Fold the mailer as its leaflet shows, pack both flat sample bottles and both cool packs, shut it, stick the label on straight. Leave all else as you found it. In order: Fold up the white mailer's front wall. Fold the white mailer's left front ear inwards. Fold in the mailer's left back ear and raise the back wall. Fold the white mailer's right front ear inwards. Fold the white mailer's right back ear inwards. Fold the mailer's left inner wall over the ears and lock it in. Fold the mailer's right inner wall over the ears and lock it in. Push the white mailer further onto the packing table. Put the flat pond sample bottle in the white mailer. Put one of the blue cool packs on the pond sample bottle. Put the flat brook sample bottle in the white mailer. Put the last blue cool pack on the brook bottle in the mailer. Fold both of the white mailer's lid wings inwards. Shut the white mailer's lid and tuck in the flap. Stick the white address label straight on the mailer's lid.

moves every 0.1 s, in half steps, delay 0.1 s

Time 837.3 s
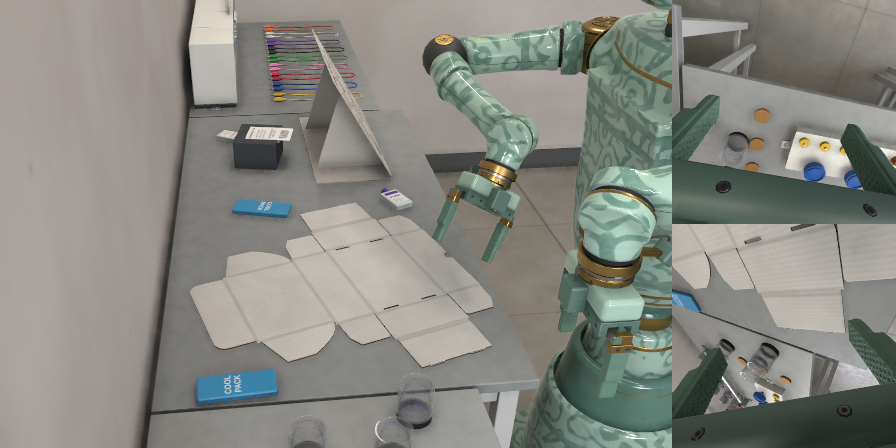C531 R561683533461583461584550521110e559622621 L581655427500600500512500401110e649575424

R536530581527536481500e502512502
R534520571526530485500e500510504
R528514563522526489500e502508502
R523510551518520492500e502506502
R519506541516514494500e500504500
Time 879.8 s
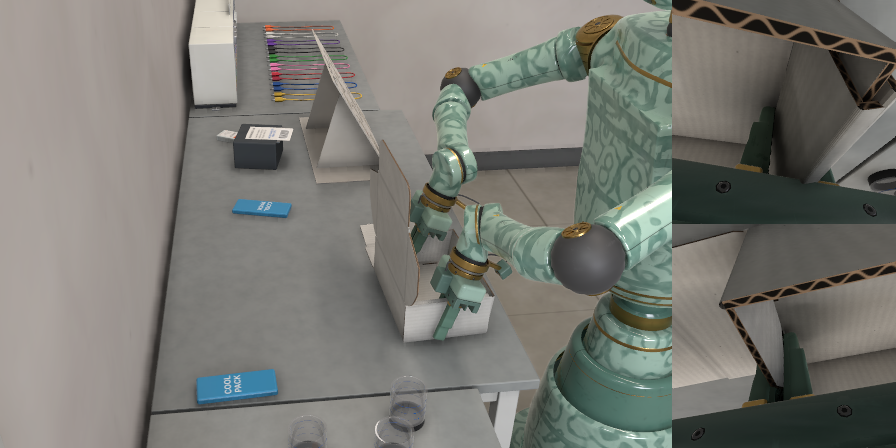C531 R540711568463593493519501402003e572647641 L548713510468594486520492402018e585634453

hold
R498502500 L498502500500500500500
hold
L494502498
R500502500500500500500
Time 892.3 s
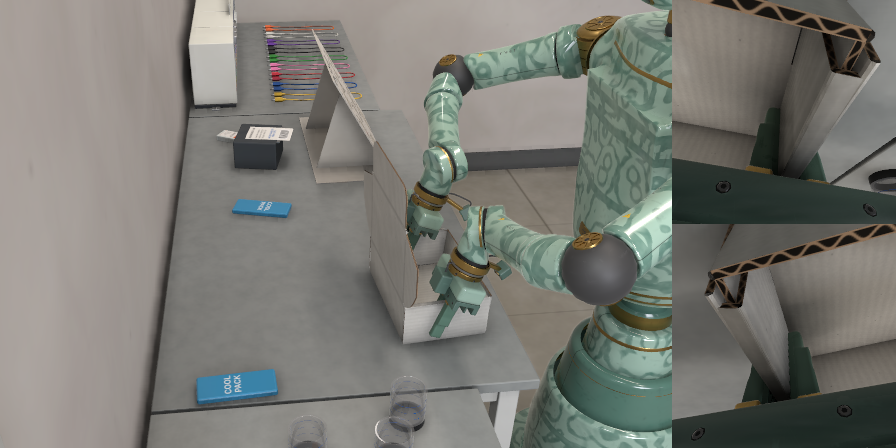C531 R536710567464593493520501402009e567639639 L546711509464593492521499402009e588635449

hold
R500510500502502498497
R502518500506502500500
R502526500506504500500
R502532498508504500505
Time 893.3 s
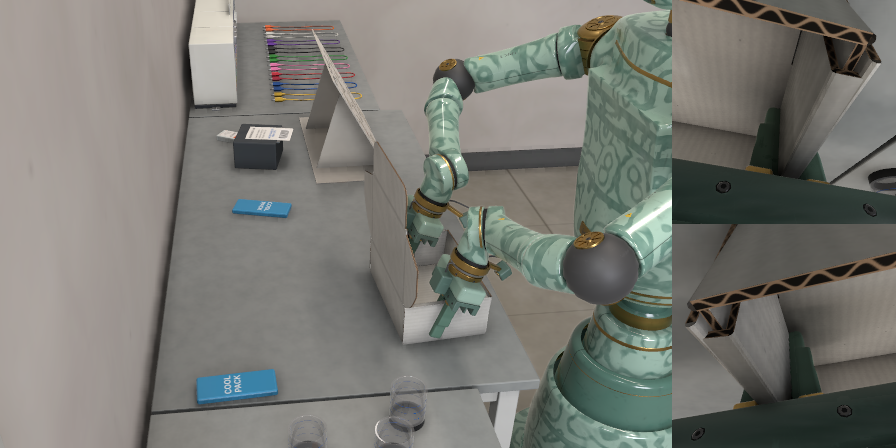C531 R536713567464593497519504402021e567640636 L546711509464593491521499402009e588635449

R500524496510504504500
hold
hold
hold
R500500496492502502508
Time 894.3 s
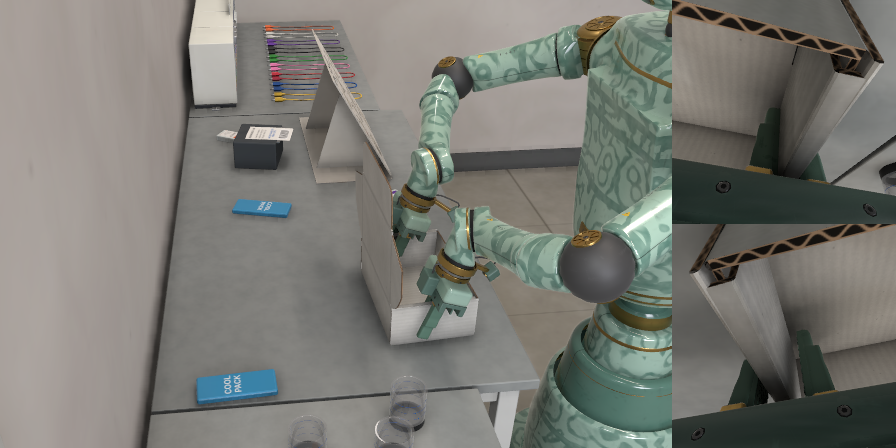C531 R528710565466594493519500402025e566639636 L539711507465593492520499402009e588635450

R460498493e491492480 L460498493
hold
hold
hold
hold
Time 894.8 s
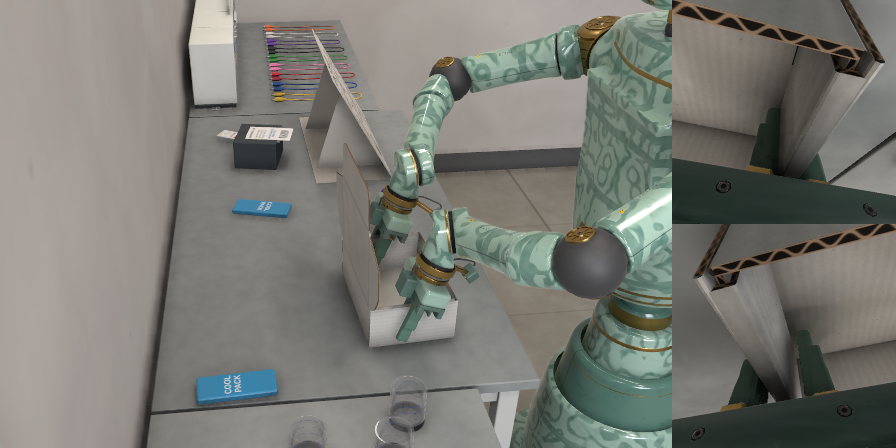C531 R521710564465593493519500402025e565638632 L531711506464593492520499402009e586635452

B502499500
B505497500
R500500500 B509494501
B513491501
B516488500
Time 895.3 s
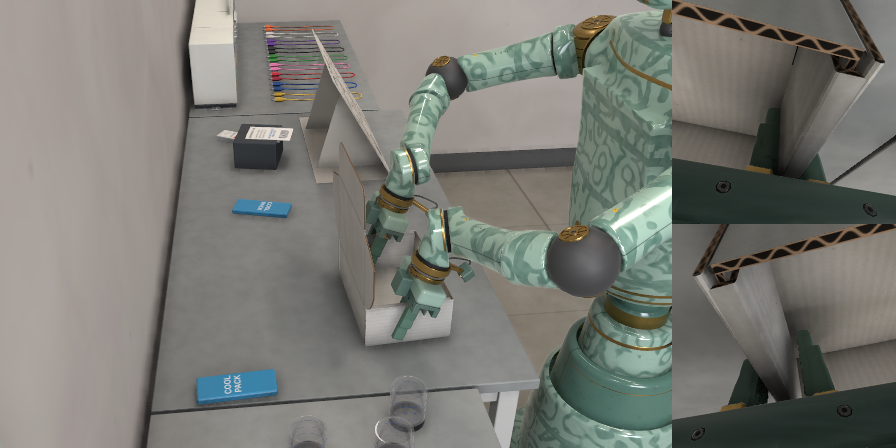C531 R519710565465593493519500402025e563638633 L529711507464593492520499402009e584635453

B518487500
B520486500
B522484500
B524483500
B524483500
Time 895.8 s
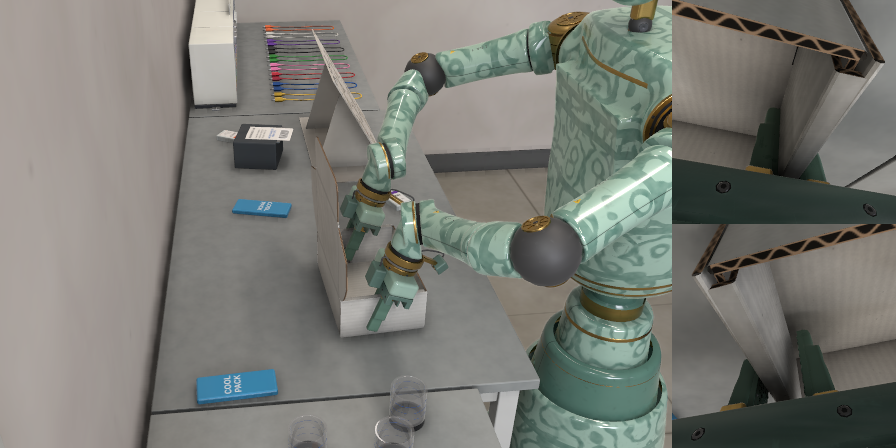C531 R507710572465593493519500402025e552638639 L517711513464593492520499402009e573635459

B524483500
B523484500
B521485500
B519486500
B517488500
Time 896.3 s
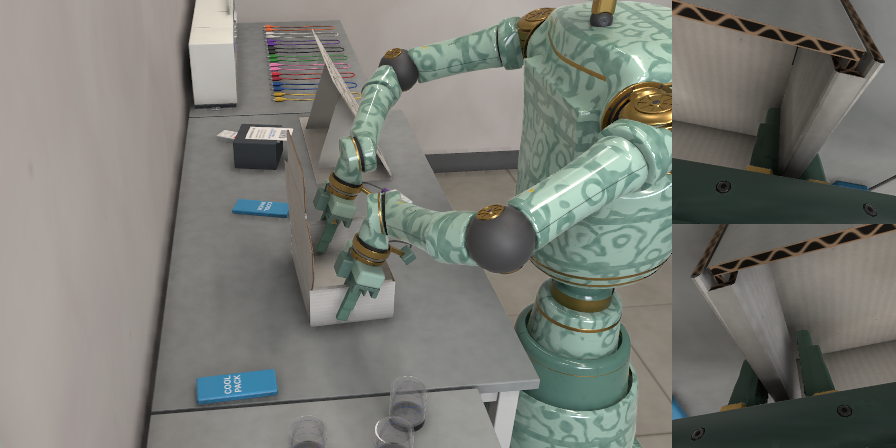C531 R494710579465594493519500402025e538638646 L504711521465593492520499402009e560635466

B515490500
B511492500
B507495500
B503497500
hold
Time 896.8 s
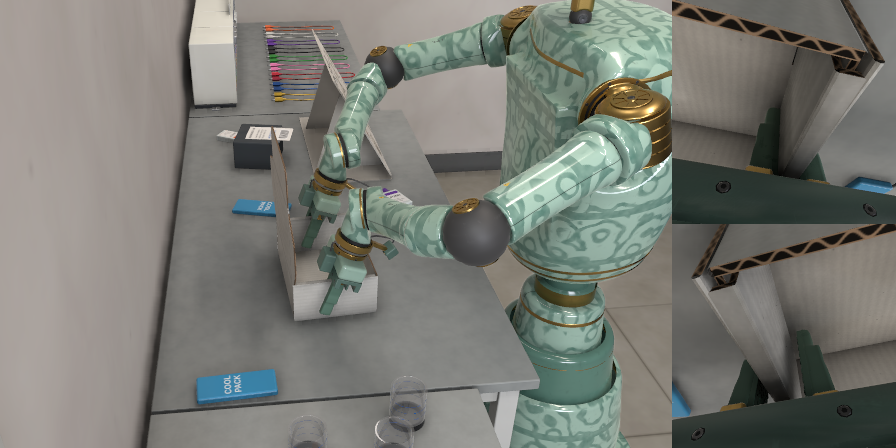C531 R487710583465594493519500402025e531638651 L497711524465593492520499402009e553635470

hold
hold
L500502498498500500507
L500508498496500498500
L502514498492498498500
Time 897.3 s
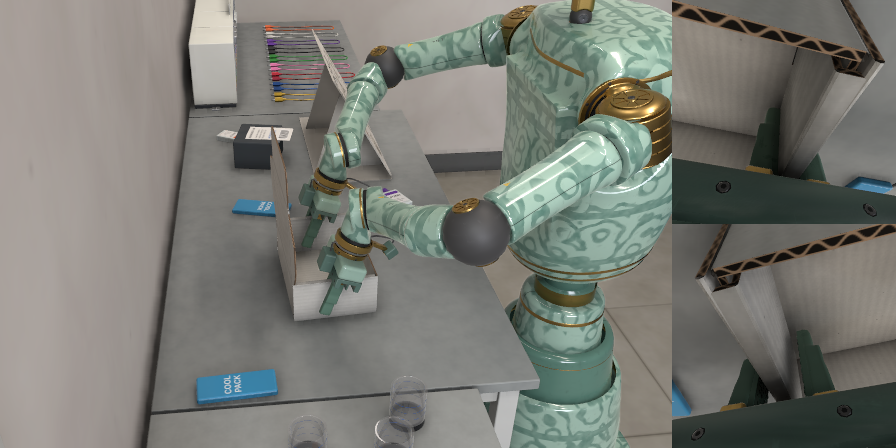C531 R487710583465593493519500402025e531638651 L497711524465593491520499402009e552635471

L502522498490498496510
L502528500490498496506
L500522500490498498500
L500524500492498500500
L498526502492498500500
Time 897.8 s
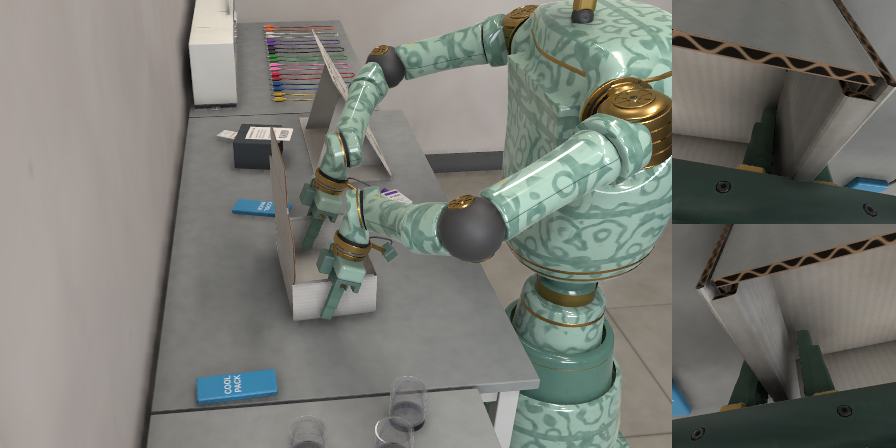C531 R488710583465593493519500402025e531638651 L498713524467593486521492402016e551636474

hold
L498526500
hold
hold
R512466502 L498504500506498506508
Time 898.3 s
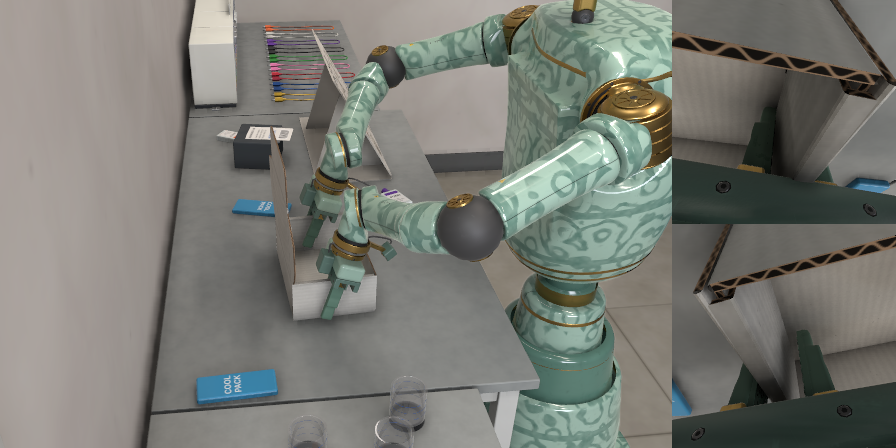C531 R488710583465593493519500402025e531638651 L498713524468594485520492402016e550636475

R526432503 L498484500516500508500
R536406505 L496480496510500510500
R540400511500504500540
R531430539498520494540 L500496500500500502500
R522472567496536488540
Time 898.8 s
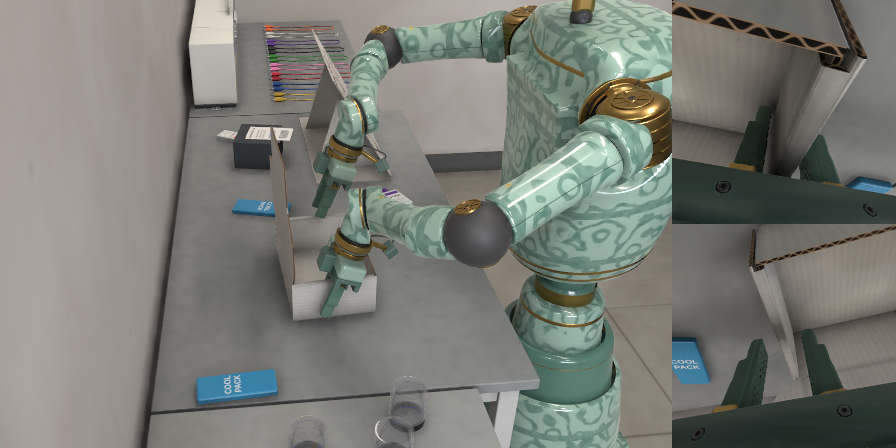C531 R495691585465593493517499401048e530628657 L497711524465593493520500402024e553635470

R532496575496544486513
R550504571496546486500
R564510564494548486500
R568512560494548484500
R568514560494546484500
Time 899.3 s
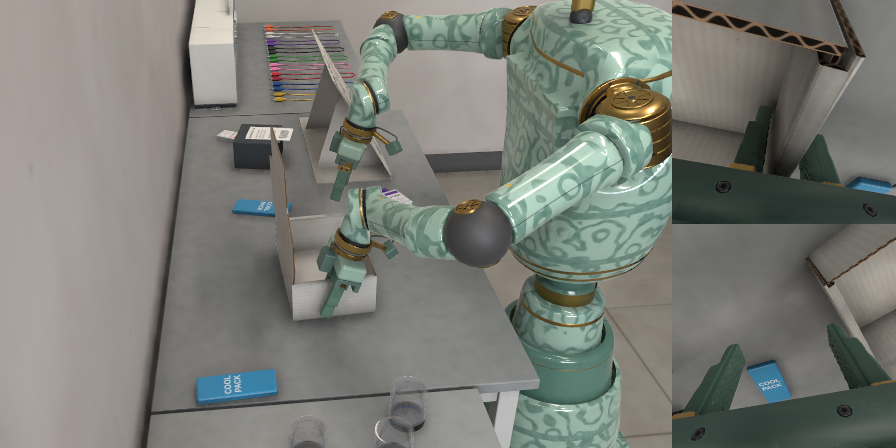C531 R505690601474597500480494402076e536624670 L497711524465593493520500402024e553635470

R570514560496546484500
R572514560496548484500
R570512560494548484500
R570514562494548486500
R570514560494546486500
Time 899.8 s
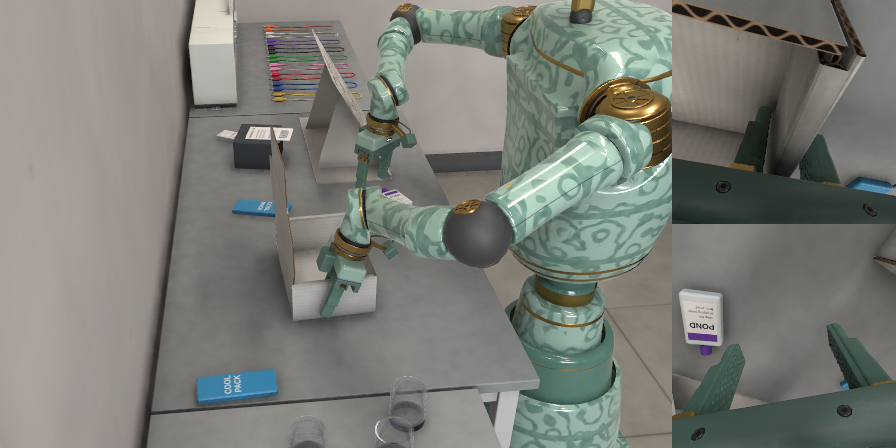C531 R525694619489599502436495423076e546623684 L497711524465593493520500402024e553635470

R570514558496546484500
R565512554496542486500
R541506535496526492500
R514502514498510496500
hold
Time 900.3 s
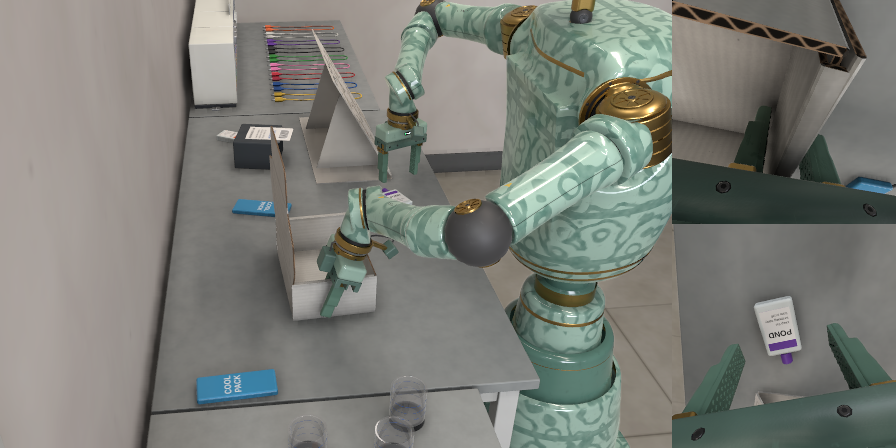C531 R540696631499600499414499449076e562622697 L497710524465593493520500402024e553635470

hold
hold
hold
L502498502
R502498500
R502498502
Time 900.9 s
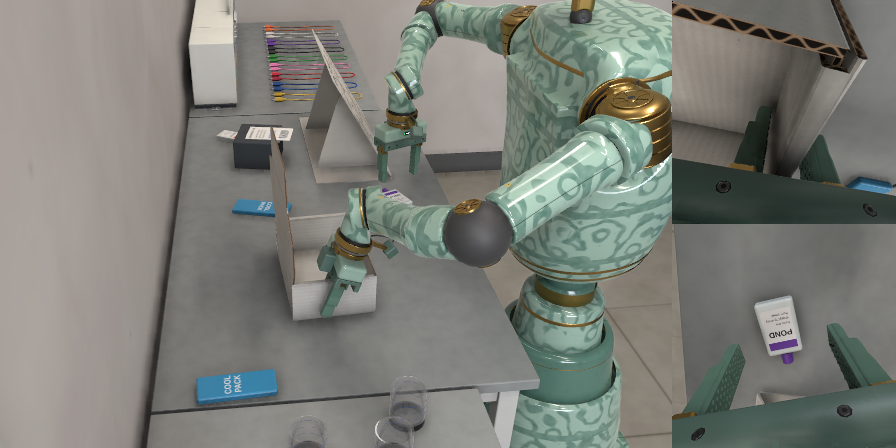C531 R540696631500600500414500449076e562622697 L497711524465593493520500402024e553635470

L500498500
R500500500
hold
R500518506
R501548520
R499572524
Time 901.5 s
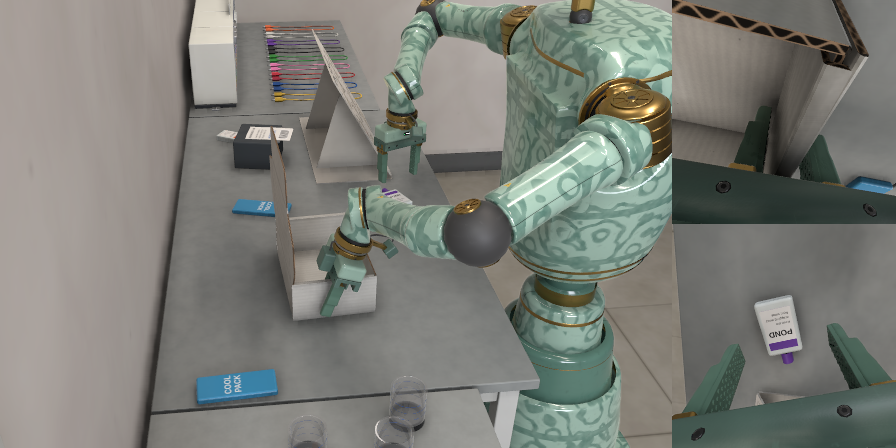C531 R540698632500600500414500449076e562623697 L497710524465593493520500402024e553635470

R498580518
R500566508e492520490
R500538502
R500514500
R502504500
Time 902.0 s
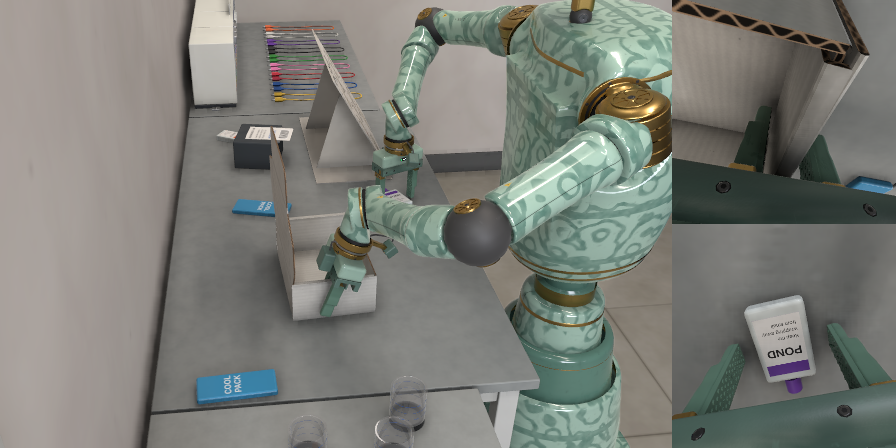C531 R539715636500600500414500449076e562628696 L497710524465593493520500402024e553635470

hold
hold
R500498500500500500467
hold
hold
R502500500
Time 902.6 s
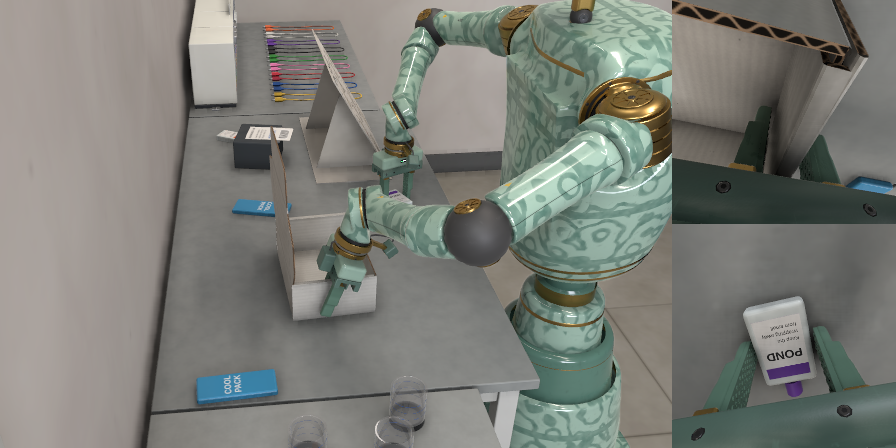C531 R539715636500600500414500449046e562628696 L497710524465593493520500402024e553635470

hold
R502500500500500500495
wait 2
R498452496500492500500 L514462504
R494406488500482500500 L530424505
R487388476502468500500 L538402507
R479398461502458500500 L540404501500500498540
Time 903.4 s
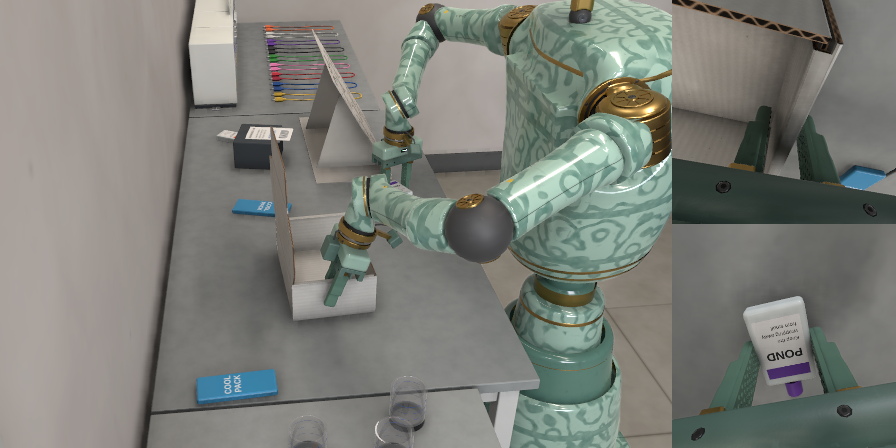C531 R539709635500600499416500445046e563625697 L499705525465593493520500402024e553631468

R464428437502454500500 L535436469500504490540
R452460415500452500500 L528476431501506480540
R445482401500454500500 L526496413503506474516
R443492399500456500500 L526498411505508474500
R443498401500456500500 L526498413505508476500
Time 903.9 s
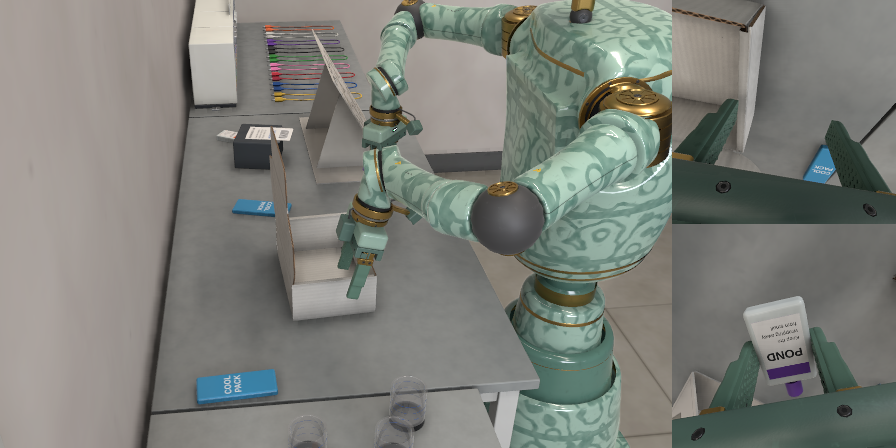C531 R528690617500600500447500415046e546621685 L509689514476597495517499401080e560622456

R443498399498458502500 L524498419503506478500
R443498397498458502500 L515500450502504484500
R441498399498458502500 L506500482
R441498401498456502500
R443498401498456502500
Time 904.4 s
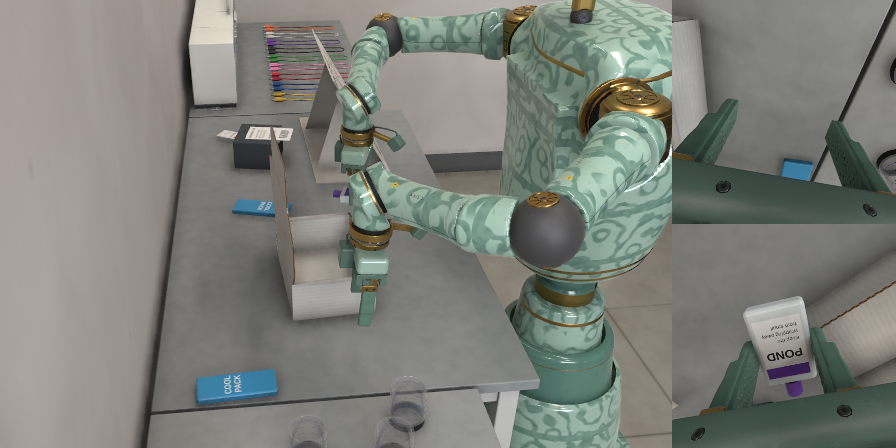C531 R513689590501600500484501401046e530623658 L513689498492600500512501401080e569620449

R443498399500458502500
R446500405500460502500
R466500441498474502500
hold
R498498502
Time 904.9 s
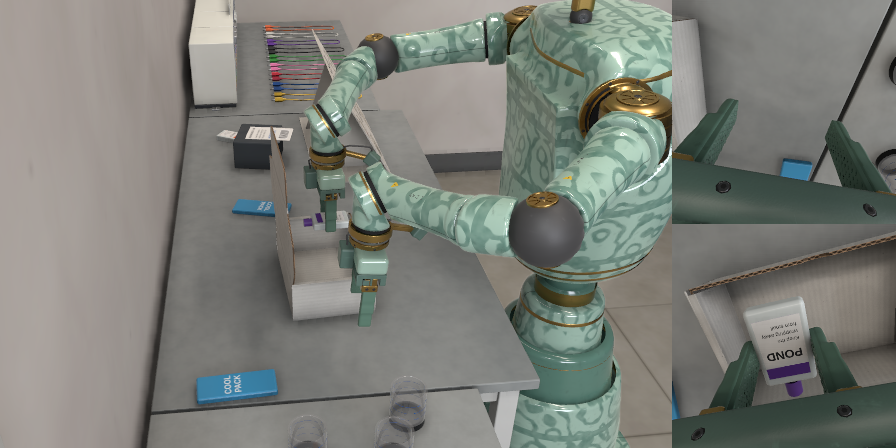C531 R500689567501600501518500402046e525626633 L513689498492600499512500401080e569620449

hold
R498506500
R490536500
R484570502
R488586500
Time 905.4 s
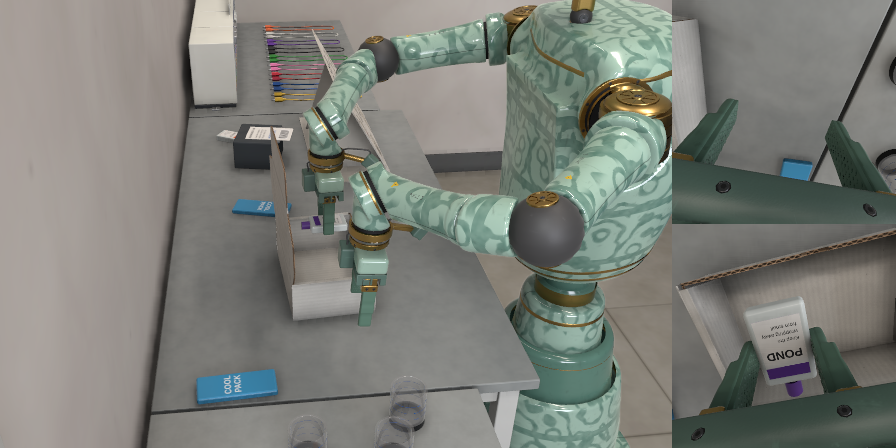C531 R498693566500600500519500402046e525628632 L513689498491600499512500401080e569620449

R496582500
R500564500
R502546500 L502498500
R502528500
R500516500500500500511
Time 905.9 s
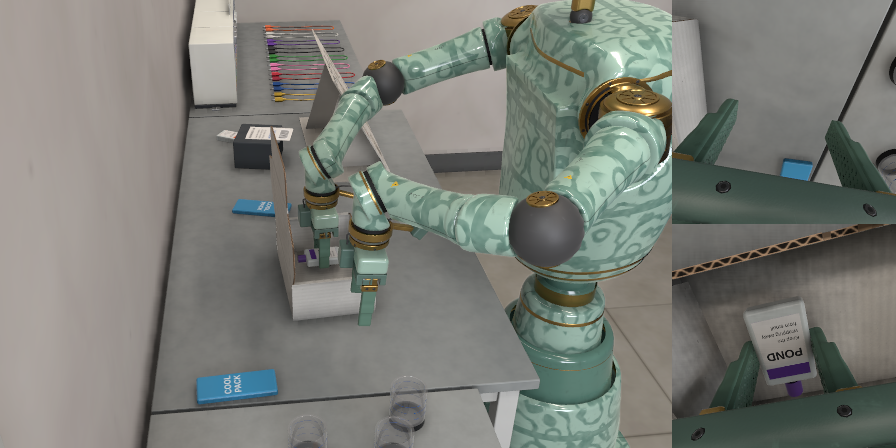C531 R496711566500600500519500402046e528639629 L513689498491600499512500401080e569620449

R500508502
hold
hold
hold
hold
R502446500
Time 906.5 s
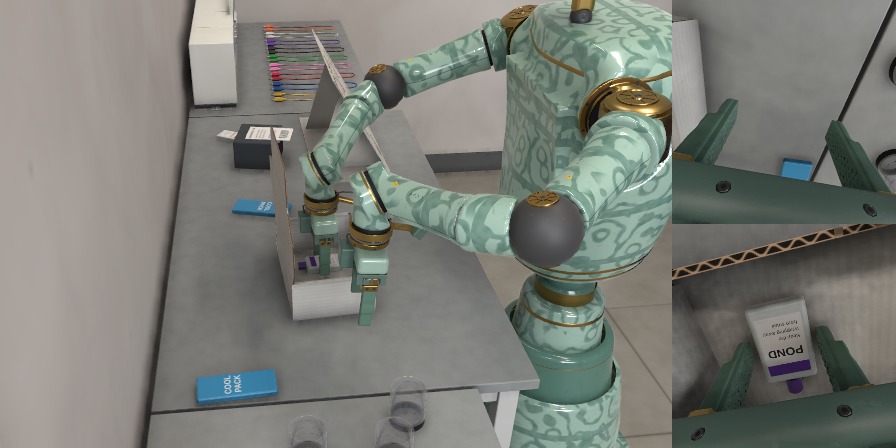C531 R496714567500600500519500402057e529641628 L513689498491600499512500401080e569620449

R500394504
R497382520500504502500
R495400544500506502500
R488438580500510504500
R481474611500514506500
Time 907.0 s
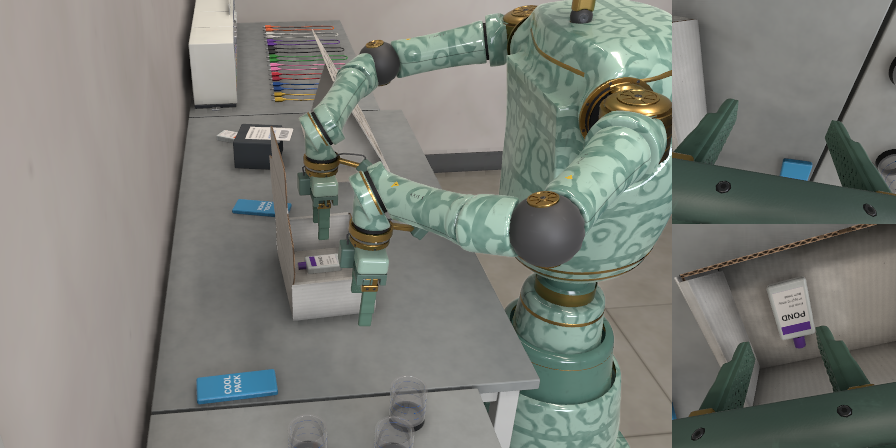C531 R496692571498600500517500401057e526628636 L513689498491600499512500401080e569620449

R477492625500516508500
R477496627500516508500
R477498627500516508500
R473500623500516506528
R453508609500518508500
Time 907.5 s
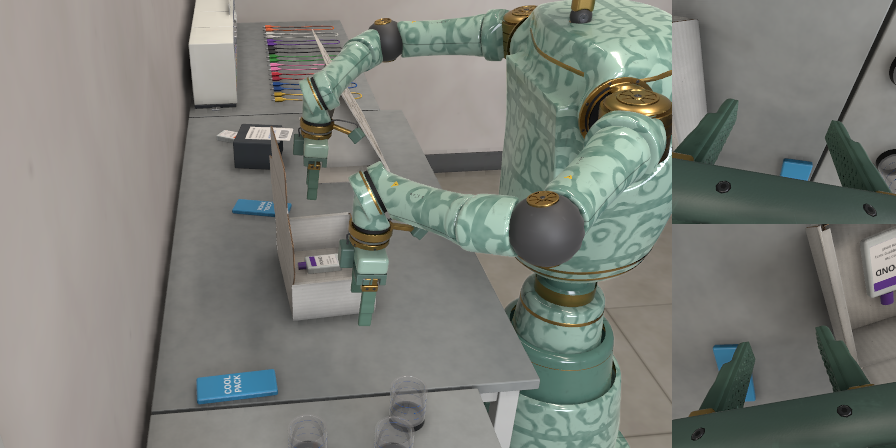C531 R490689602491600500503500400057e532625663 L513689498491600499512500401080e569620449

R428522590500518510500
R407536556502518510500
R401542525502516508500
R432528504500510506500
hold
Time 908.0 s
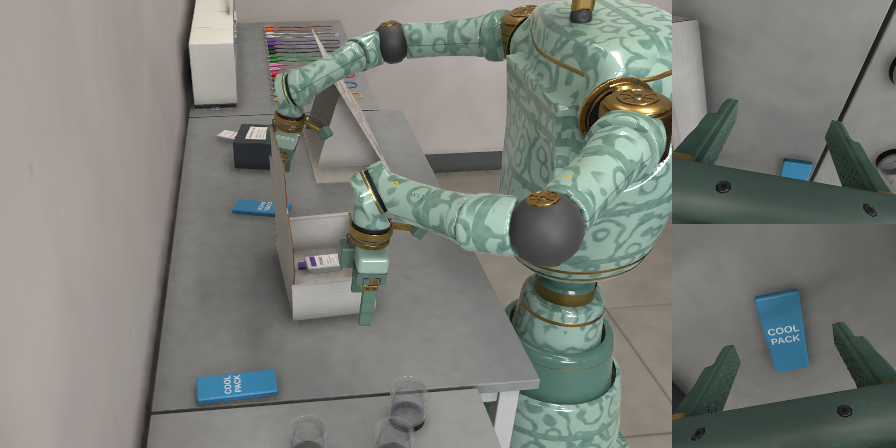C531 R470696623484599502487500401085e534629666 L513689498491600499512500401080e569620449

R498498498
hold
R498504500
R484530508500502500500
R470560515
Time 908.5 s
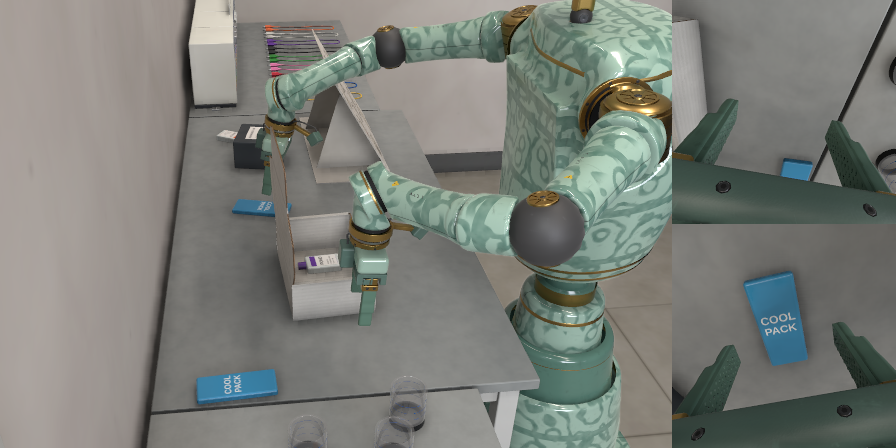C531 R467697623483598502486500401085e533631664 L513689498491600499512500401080e569620449

R470578513500502500500
R476578509
R486554504
R494526500
R500508500
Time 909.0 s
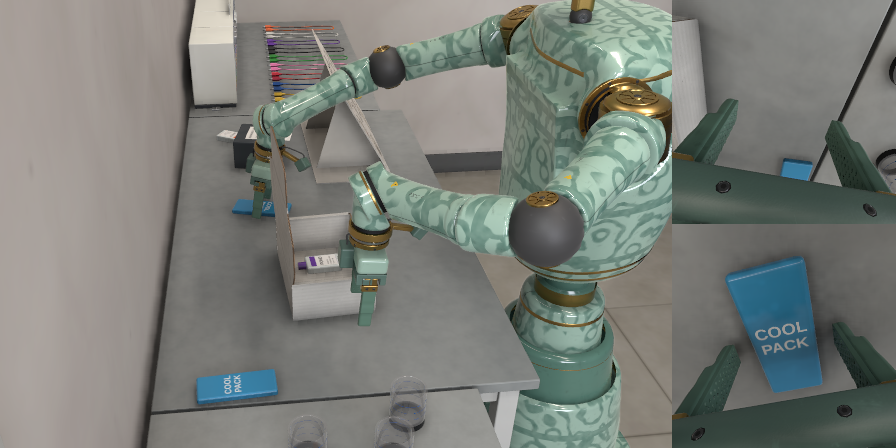C531 R461714626484599503484500401085e532639654 L513689498492600499512500401080e569620449

hold
hold
R500504500500500500467
hold
hold
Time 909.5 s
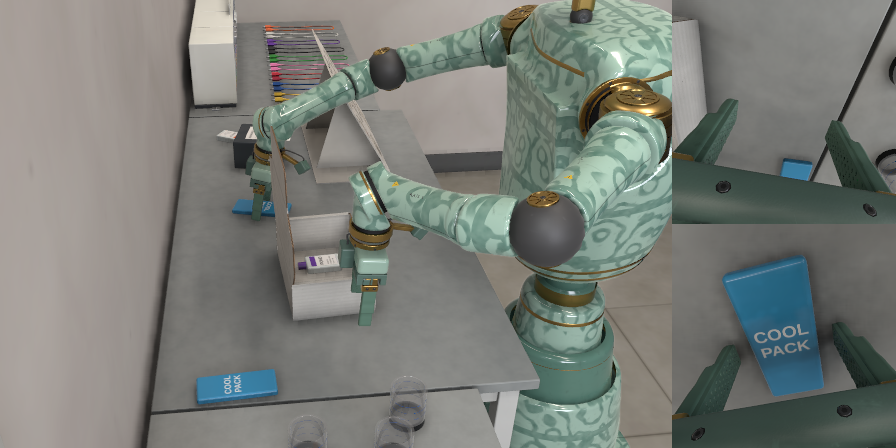C531 R460715626483598503484501401072e532640653 L514689498491600499512500401080e569620449

R500502496
hold
R500502496498500500495
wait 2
R506450494498494502500
R516400490498488502500e499448552
R534378485500480500500
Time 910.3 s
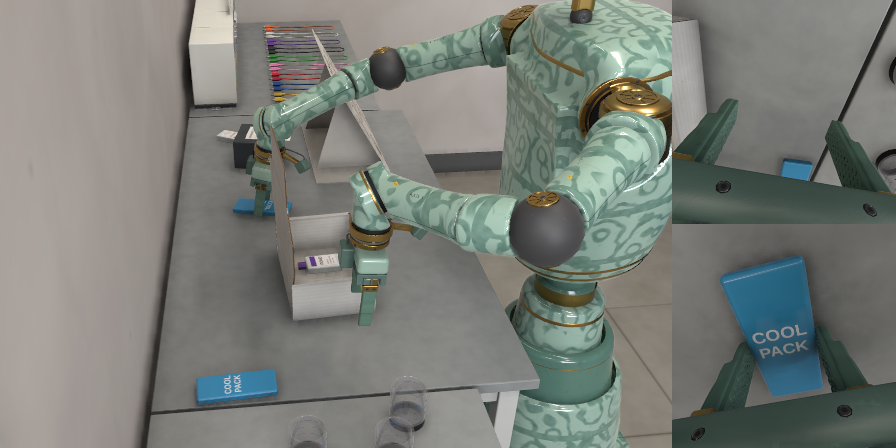C531 R461712625482598502486500401055e532638655 L513689498492600499512500401080e569620449

R553392475500474498500
R577426458500472498500
R599462443502474498500
R604484429502474498500
R596492418500474498500
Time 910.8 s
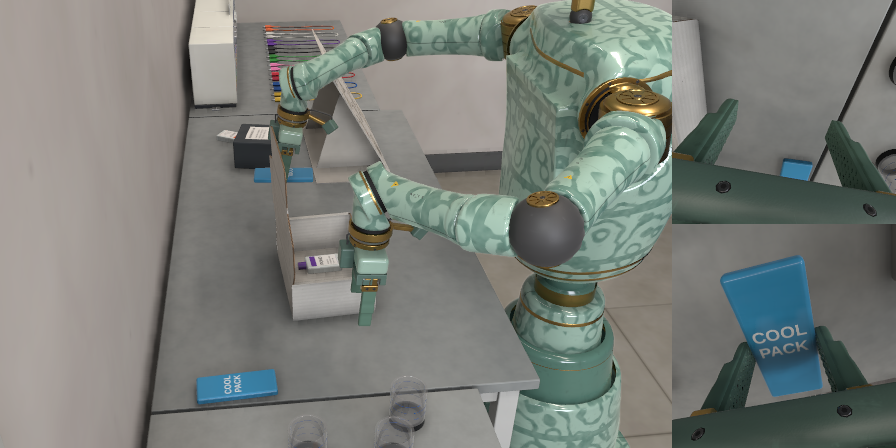C531 R477689616482598499507500400055e535627669 L513689498492600499512500401080e569620449

R573496400
R549498385500494498500
R529500375
R519500373
R515500374
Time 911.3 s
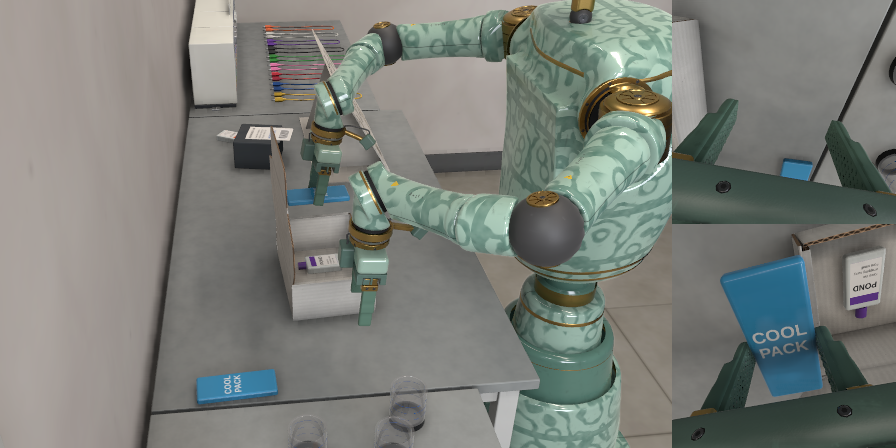C531 R493689589483599497519501402055e530627657 L513689498492600499512500401080e569620449

R513500382
R508498426
R503498474
hold
hold
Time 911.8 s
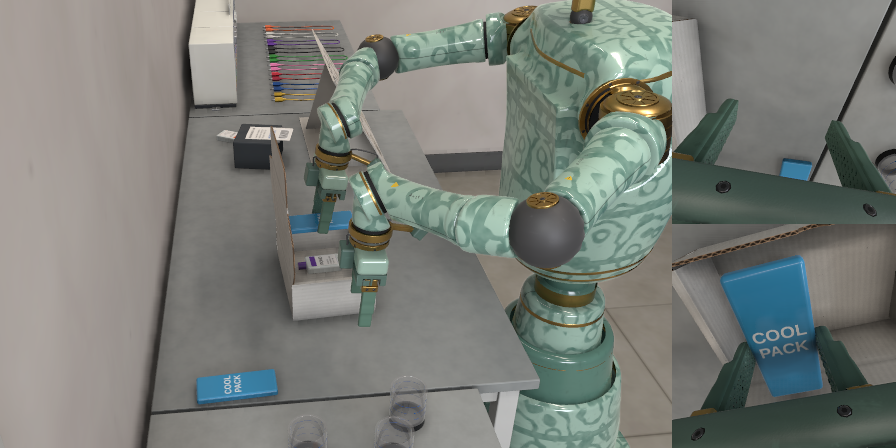C531 R495689566483599497519501402055e525627636 L513689498491600499512500401080e569620449

hold
hold
R494530498
R490560496
R492572496
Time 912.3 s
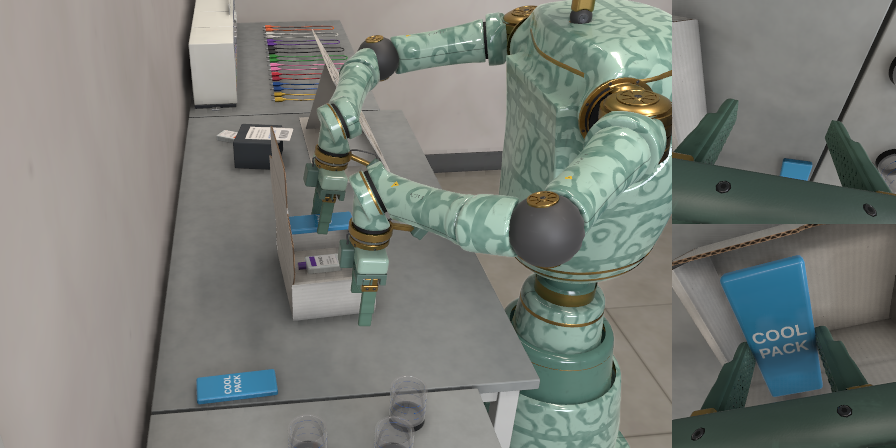C531 R495691566483599497519500402055e526629635 L513689498491600499512500401080e569620449

R496566498
R500554500
R502542502
R502528500
R500516500500500500511
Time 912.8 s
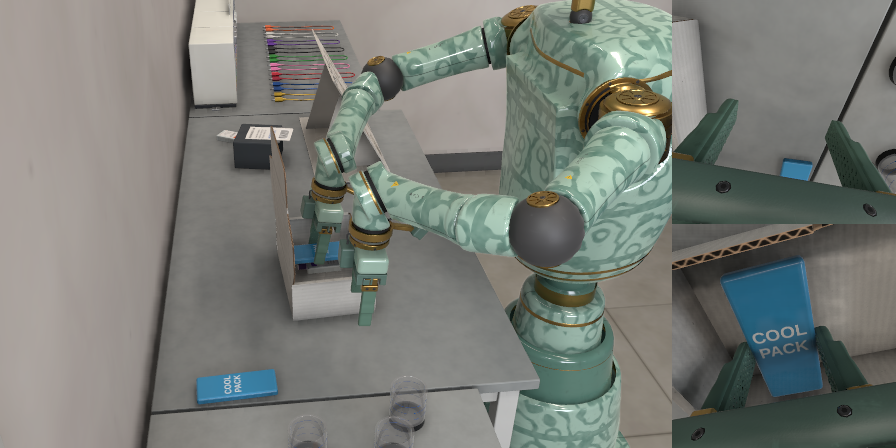C531 R494708565483599497519500402055e528638633 L513689498491600499512500401080e569620449

R502506500
hold
hold
hold
hold
R508452502
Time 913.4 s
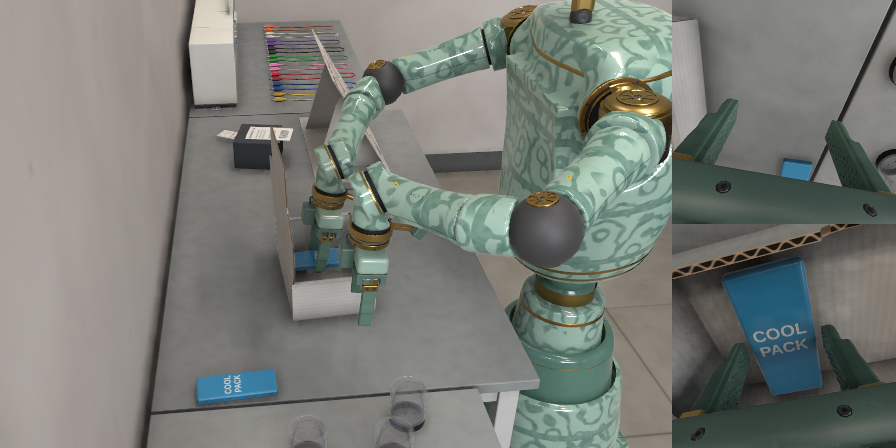C531 R494710565483599497519500402066e529640632 L513689498491600499512500401080e569620449

R518406508500500500514
R525398527
R531420551500502498500
R534454581500504496500
R537482603502504496500
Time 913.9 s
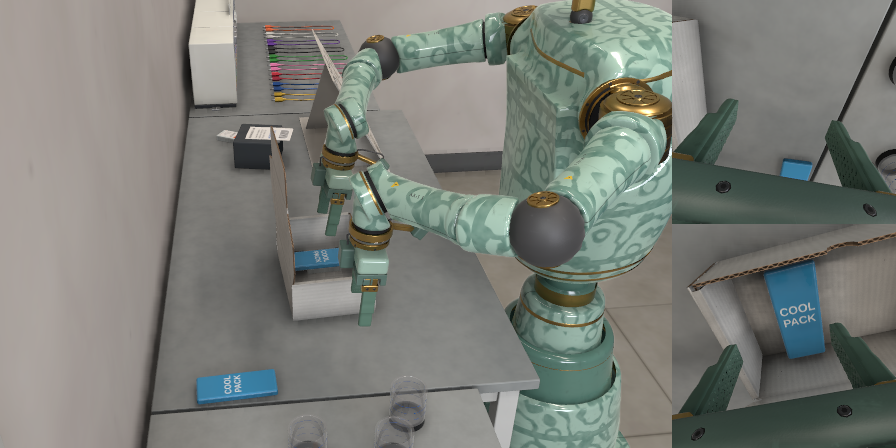C531 R499690573483599497518500402080e526629641 L513689498491600499512500401080e569620449

R537496613502504496500
R537500613502504494500
R539502613502504494500
R539500613502504494500
R539500613502504494500
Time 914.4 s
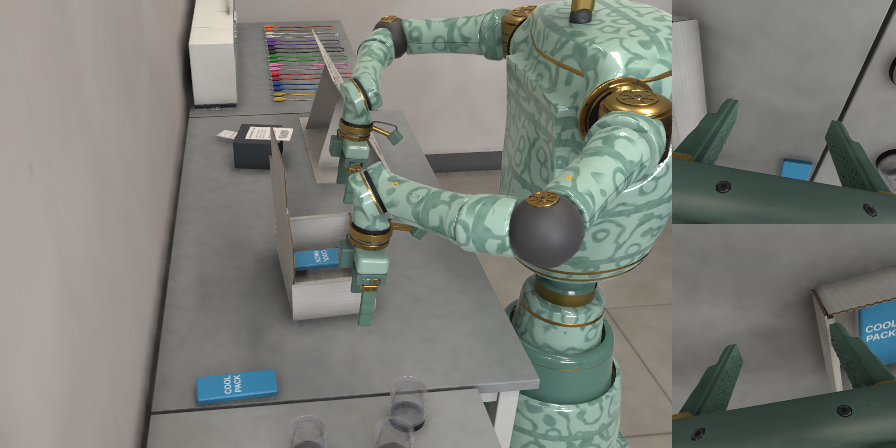C531 R509690602487599498515500401080e535626669 L513689498492600499512500401080e569620449

R539500613502504494500
R539500613502506494500
R535500607
R524500567
hold
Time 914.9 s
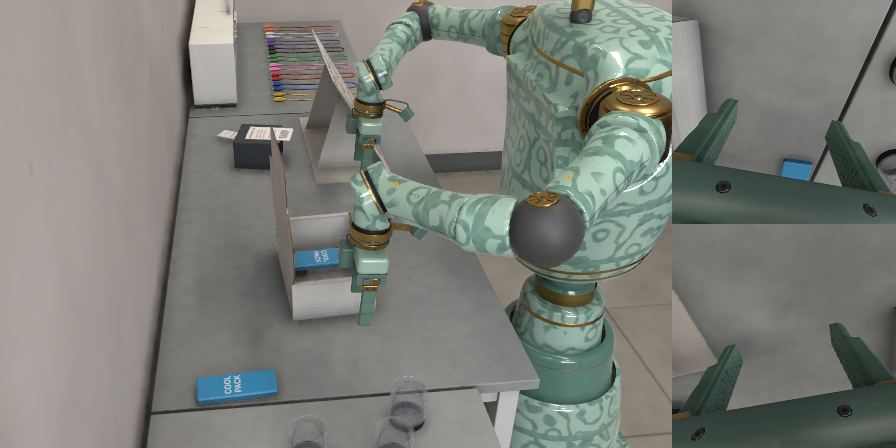C531 R519689630490600499511500401080e555623692 L513689498491600499512500401080e569620449

R502500502
hold
B500499501
B500495508
B501486520
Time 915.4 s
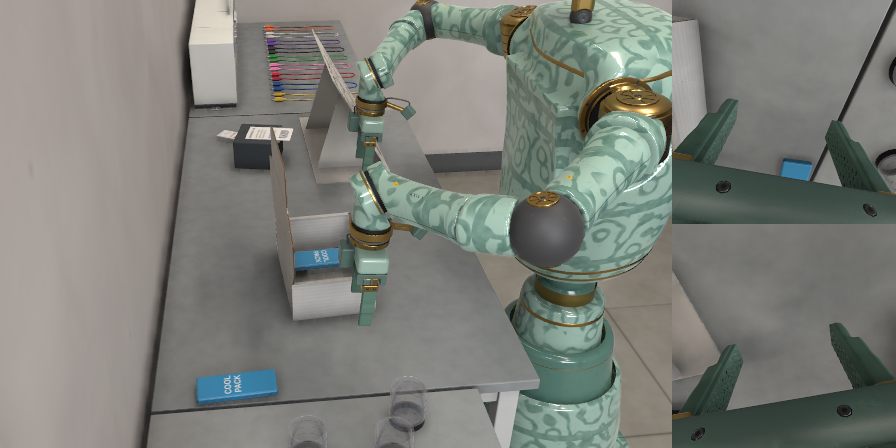C531 R519690631491600499512500401080e557623694 L514689498491600499512500401080e569620449

B503476535
B504467548
B505459559
B506454567
B506451572
